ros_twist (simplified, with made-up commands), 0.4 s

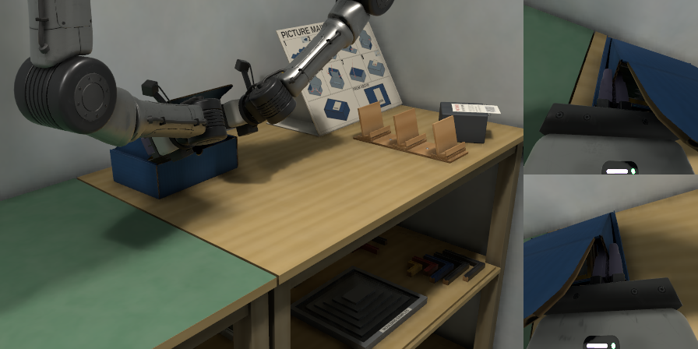R 301 -200 110, 90 7 -42, 3 -100 -8, 2. L 281 -1 110, 90 11 -42, 16 -98 8, 2. Base. Camera -703 603 488, 68 -63 -37, -68 -73 -2

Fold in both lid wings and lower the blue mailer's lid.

right_twist: {linear: {x: 0.000, y: 0.000, z: 0.000}, angular: {x: 0.00, y: 0.00, z: 0.00}}
right_gripper: {position: 0.000}
left_twist: {linear: {x: 0.000, y: 0.000, z: 0.000}, angular: {x: 0.00, y: 0.00, z: 0.00}}
left_gripper: {position: 0.024}
cmd_vel: {linear: {x: 0.000, y: 0.000}, angular: {z: 0.000}}
